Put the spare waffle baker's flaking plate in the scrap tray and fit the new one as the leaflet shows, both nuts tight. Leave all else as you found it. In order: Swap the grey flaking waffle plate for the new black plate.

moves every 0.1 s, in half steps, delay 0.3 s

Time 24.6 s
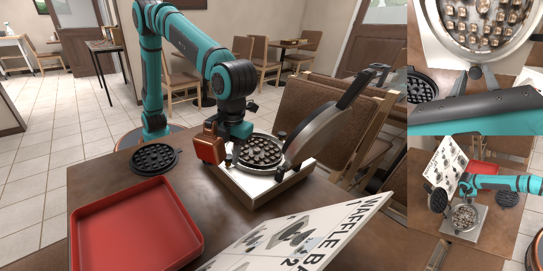C533 R515591357500600500563500422038

R498498501500632500500
R500498502500632500500
R500498502500624500500
R500496502500586500500
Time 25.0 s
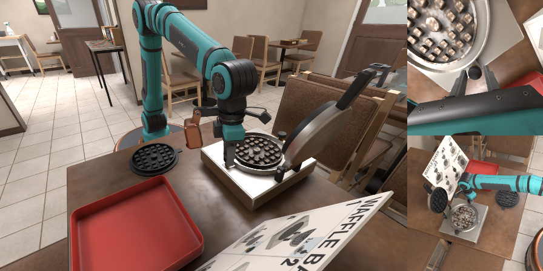C533 R515591356500600500488500401038

R498496501500544500500
hold
hold
R500498502
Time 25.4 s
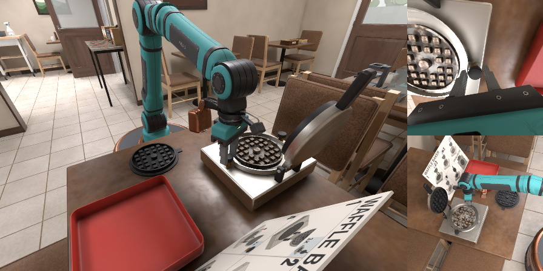C533 R515591356500600500429500430038

R500498502500492500483
R500498502500456500500
R500498502500414500500
R500498502500382500500
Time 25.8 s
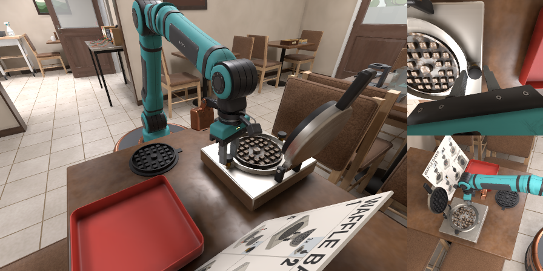C533 R515591356500600500428500431038

R500498502500370500500
R500498502500368500500
R500498502500368500490
R500498502500368500500
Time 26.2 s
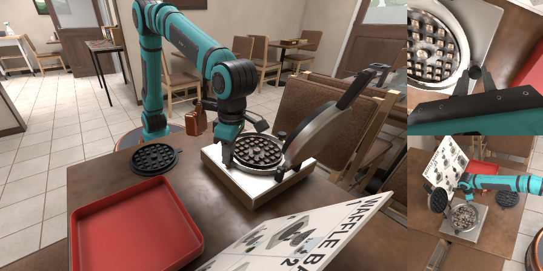C533 R515591356500600500471500404029

R500498502500368500500
R500498502500368500500
R500498502500368500500
R500498502500368500500
